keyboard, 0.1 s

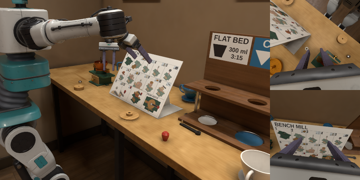R 42 238 1135, 57 71 42, 60 0 -80, 114. L -159 365 1378, -1 96 -28, -100 0 2, 46. Base. Camera 492, 1 34 94, 100 -3 0

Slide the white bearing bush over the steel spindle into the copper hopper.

L> d2 f4 s3 k1 q7
